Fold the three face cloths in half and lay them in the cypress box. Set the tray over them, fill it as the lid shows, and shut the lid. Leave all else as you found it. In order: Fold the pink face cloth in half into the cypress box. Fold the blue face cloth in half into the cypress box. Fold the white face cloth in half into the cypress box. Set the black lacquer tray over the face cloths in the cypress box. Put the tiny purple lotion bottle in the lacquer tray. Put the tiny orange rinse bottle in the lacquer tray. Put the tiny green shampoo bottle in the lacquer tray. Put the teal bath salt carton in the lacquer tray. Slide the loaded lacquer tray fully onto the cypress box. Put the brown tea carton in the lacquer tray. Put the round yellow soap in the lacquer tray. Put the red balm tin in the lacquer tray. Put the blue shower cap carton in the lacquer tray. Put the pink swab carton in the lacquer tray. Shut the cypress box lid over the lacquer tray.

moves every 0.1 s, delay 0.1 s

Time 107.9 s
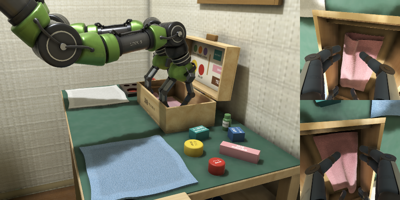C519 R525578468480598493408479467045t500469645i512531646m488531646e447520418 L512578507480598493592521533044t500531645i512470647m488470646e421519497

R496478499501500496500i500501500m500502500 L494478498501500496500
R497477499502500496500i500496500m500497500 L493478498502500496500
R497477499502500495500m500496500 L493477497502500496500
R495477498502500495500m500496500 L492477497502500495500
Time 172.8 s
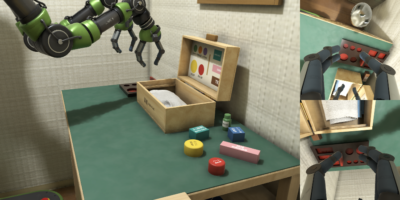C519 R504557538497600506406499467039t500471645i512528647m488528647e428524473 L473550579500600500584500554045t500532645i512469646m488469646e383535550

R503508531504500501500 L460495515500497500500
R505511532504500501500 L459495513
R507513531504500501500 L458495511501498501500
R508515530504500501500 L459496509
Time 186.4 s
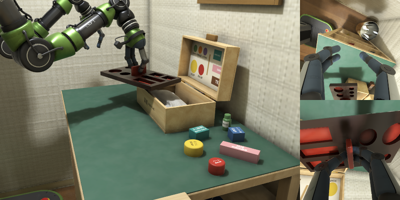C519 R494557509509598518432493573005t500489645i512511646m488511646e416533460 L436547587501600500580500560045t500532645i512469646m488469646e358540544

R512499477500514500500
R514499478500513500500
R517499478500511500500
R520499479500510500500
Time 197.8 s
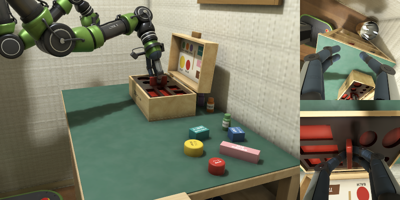C519 R511569514516598510464497593005t500487645i512510646m488509645e430524470 L436547587501600500580500560045t500532645i512469646m488469646e358540544

R491499516500497500500
R492499515
R492499514
R493499512
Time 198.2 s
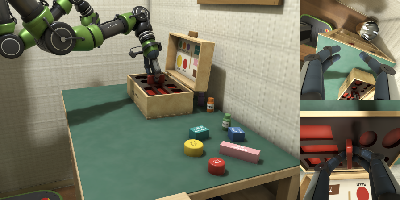C519 R509569519516598509462497593005t500487645i512510646m488509645e429523473 L436547587501600500580500560045t500532645i512469646m488469646e358540544

R494499511501498500500
hold
hold
hold
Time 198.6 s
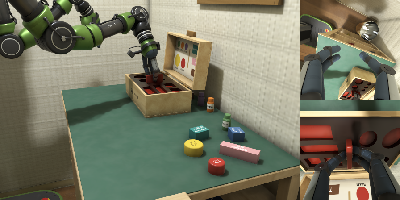C519 R508569521516598510461497592005t500487645i512510646m488509645e429523474 L436547587501600500580500560045t500532645i512469646m488469646e358540544

hold
hold
hold
hold
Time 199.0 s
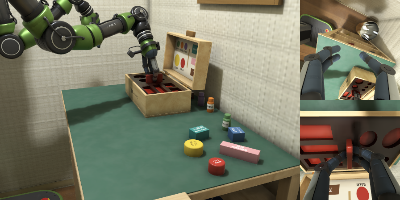C519 R508569522516598510461497592005t500487645i512510646m488509645e429523474 L436547587501600500580500560045t500532645i512469646m488469646e358540544

hold
R498499502
R497499504
R496499507i500475486m500478488
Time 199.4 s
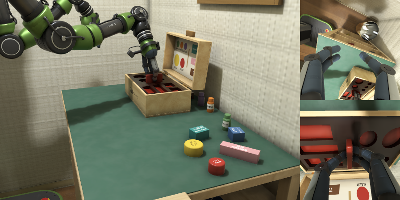C519 R508569522516598510461497592005t500487645i512510646m488509645e429523474 L436547587501600500580500560045t500532645i512469646m488469646e358540544

R495499510
R494499513
R493499516500498500500
R492499519
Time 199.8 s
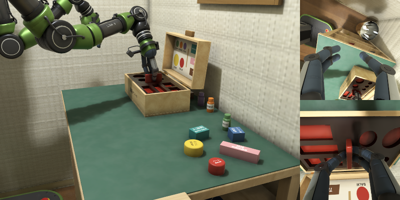C519 R507569524516598510461497592005t500487645i512510646m488508645e429522475 L436547587501600500580500560045t500532645i512469646m488469646e358540544

R491499520
R490499521501498500500
R490499522
R490499523501497500500
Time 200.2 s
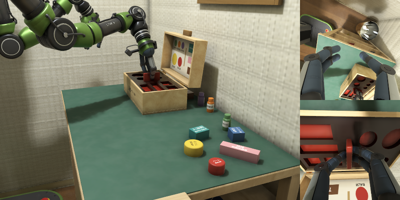C519 R505569530516598510460497592005t500487645i512510646m488508645e429520479 L436547587501600500580500560045t500532645i512469646m488469646e358540544

R490499523
R490499521
R491499521
R491499521501498500500
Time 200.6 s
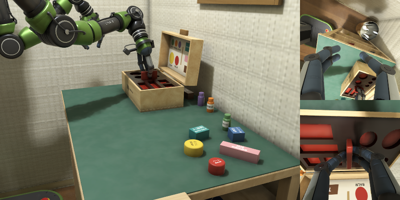C519 R502569536516598510459497591005t500487645i512510646m488508645e429519481 L436547587501600500580500560045t500532645i512469646m488469646e358540544

R491499520t500531482m500480489
R491499519
R491499518500498500500
R492499517
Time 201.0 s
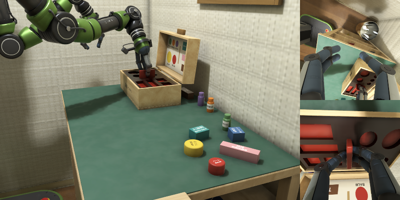C519 R500569542516598510458497591005t500487645i512510646m488508645e429516485 L436547587501600500580500560045t500532645i512469646m488469646e358540544

R493499515500498500500
R494499512501498500500
R495499510
R496499507
